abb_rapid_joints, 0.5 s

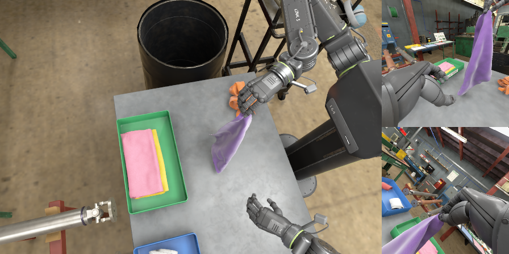R joints 130 47 -102 126 55 -52 76, 497 -48 1229, 51 24 -83, 74 37 56, 0, tips 12 33 104, 17 43 106, 4 39 105, -11 38 102, -24 40 91. L joints 86 73 -84 114 120 -39 13, 474 173 1064, -17 -63 -76, -90 42 -15, 38, tips 13 -14 105, 18 -64 105, 4 -65 105, -11 -65 102, -23 -67 92. Torso joints 708. Base. Camera 737 177 1809, -14 -35 -93, -97 23 6
T_ROB_R: MoveAbsJ [129.6,47.4,-102.1,126.4,55.2,-52.2,75.5], vmax, fine, tool0;
T_ROB_R: g_MoveTo 0.0;
T_ROB_R: Set_thumb [12.0,33.4,104.2];
T_ROB_R: Set_index [17.1,43.0,105.7];
T_ROB_R: Set_middle [3.6,39.2,105.0];
T_ROB_R: Set_ring [-10.7,37.9,102.3];
T_ROB_R: Set_little [-23.6,40.0,91.2];
T_ROB_L: MoveAbsJ [86.1,73.5,-84.3,113.8,119.7,-39.3,12.5], vmax, fine, tool0;
T_ROB_L: g_MoveTo 38.0;
T_ROB_L: Set_thumb [12.6,-14.1,104.7];
T_ROB_L: Set_index [17.8,-64.4,105.3];
T_ROB_L: Set_middle [3.6,-65.0,105.3];
T_ROB_L: Set_ring [-10.7,-65.0,102.1];
T_ROB_L: Set_little [-23.3,-66.7,91.8];
Set_torso [708.3];
Set_base [0.0,0.0,0.0];

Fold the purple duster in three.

T_ROB_R: MoveAbsJ [129.7,47.4,-102.0,126.7,55.1,-52.5,75.7], vmax, fine, tool0;
T_ROB_R: Set_thumb [14.2,49.7,97.5];
T_ROB_R: Set_index [17.0,31.6,101.0];
T_ROB_R: Set_middle [4.2,35.4,103.2];
T_ROB_R: Set_ring [-10.7,37.8,102.3];
T_ROB_L: MoveAbsJ [86.1,73.8,-84.3,114.2,119.7,-39.2,12.6], vmax, fine, tool0;
T_ROB_L: g_MoveTo 38.2;
T_ROB_L: Set_thumb [12.7,-13.9,104.7];
T_ROB_L: Set_middle [3.7,-65.0,105.2];
T_ROB_L: Set_ring [-10.7,-65.2,102.2];
T_ROB_L: Set_little [-23.3,-66.9,91.8];
Set_base [-13.9,3.9,0.0];
